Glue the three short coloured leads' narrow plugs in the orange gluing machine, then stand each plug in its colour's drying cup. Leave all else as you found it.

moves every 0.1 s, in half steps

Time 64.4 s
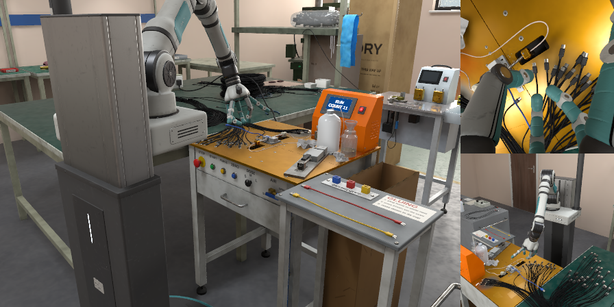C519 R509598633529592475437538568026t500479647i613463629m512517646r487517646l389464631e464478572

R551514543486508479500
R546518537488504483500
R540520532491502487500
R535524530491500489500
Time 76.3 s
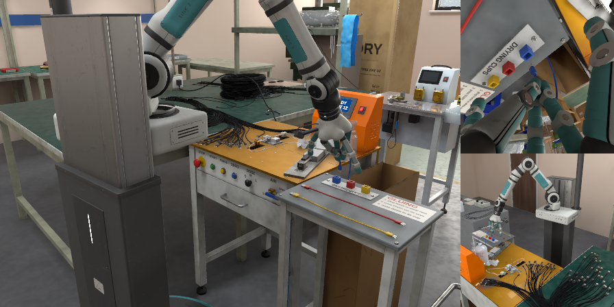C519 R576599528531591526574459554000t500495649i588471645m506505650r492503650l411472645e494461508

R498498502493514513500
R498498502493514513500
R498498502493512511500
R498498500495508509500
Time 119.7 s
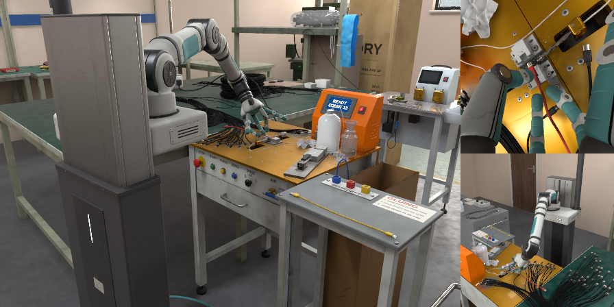C519 R528614645543581460449559563026t500479647i612463630m512517646r488517646l387464629e470512587

R502514498
R500510498
R500506496
hold
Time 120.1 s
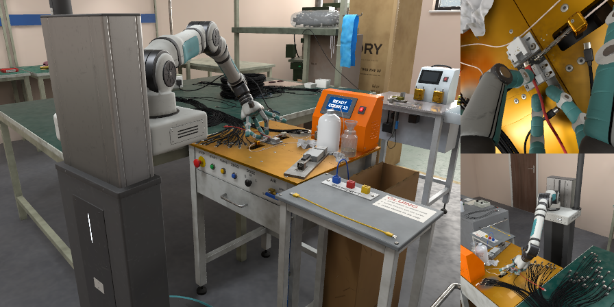C519 R528616645543581460449559563026t500479647i612463630m512517646r488517646l387464629e471514587

hold
Rt500502500i501500499m500500501r500499500
Rt500505500m498497500r502497500
Rt500505500
Rt500505500m497496500r503497500
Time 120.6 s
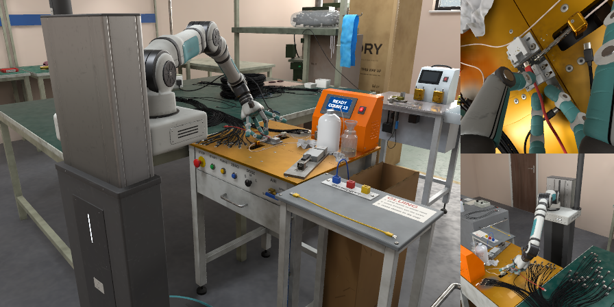C519 R528616645543581460449559563019t500484647i611464631m510514646r489515646l387464629e471514587

Rt500505500m497497500r503496500
Rt500505500m497496500
Rt500505500m497496500r503496500
R500498498t500505500m497496500r503496500
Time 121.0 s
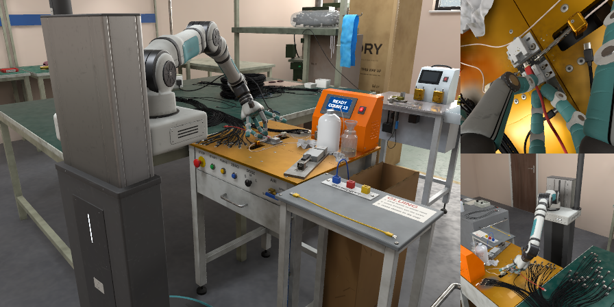C519 R528616645543581460449559563009t500489647i611464631m507510647r492511647l387464629e471514587

Rt500506500m497496500r503496500
Rt500501499m497495500r504495499
Rm496494501r504493499
Rt500501498m495493501r506492501
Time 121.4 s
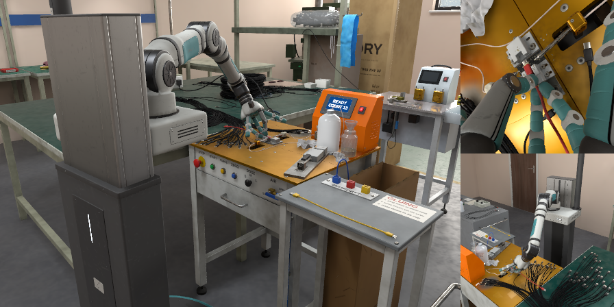C519 R528616645543581460449559563005t500489648i611464631m506507649r492508649l387464629e471514587

Rm494493499r507493500
Rm497497498r507492497
Rt500503499m494495497r507494496
Rt500506497i499500500m492494496r508492495l503501503
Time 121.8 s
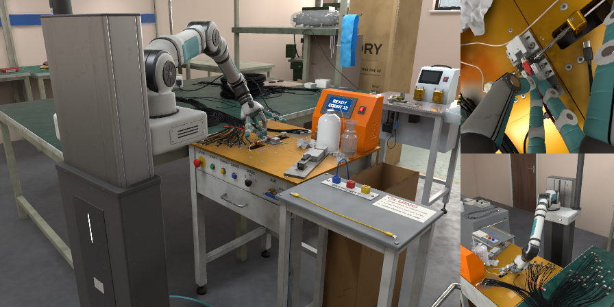C519 R527616646543581460449558563001t500491647i611464631m506505651r493506651l387464629e471514587

Ri498500501l506501505
Ri498501501m492493495
Rl504501503
Ri502500498l504502503
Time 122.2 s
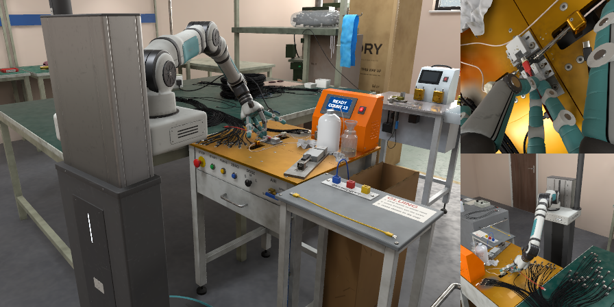C519 R527616646543581460449558563000t500492646i604466637m506504650r493505651l394465634e470514587

hold
Ri503499497l503501502
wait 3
R501494494
R501492494
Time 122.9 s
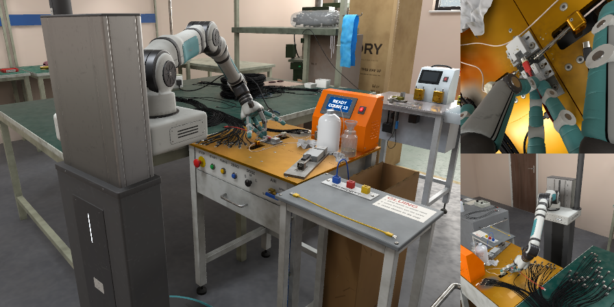C519 R527616646543581460449558563000t500492646i603467638m506504650r493506651l397466637e471513587

R504486496
R504482496
R501476494
R501472494
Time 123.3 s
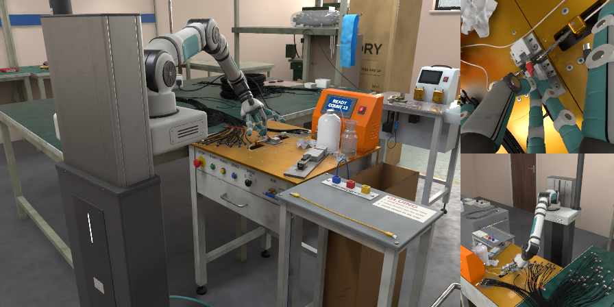C519 R528613645543581460449558563000t500492646i603467638m506504650r493505651l397466637e470511587

R502466498t500505497r509492495
R500466498t500506496i504499497m492493495l502501502
R500466498t500507496i503499498m491493495r510491494l503501502
R500466498t500509495i502499498m490493494r510491493l504501503
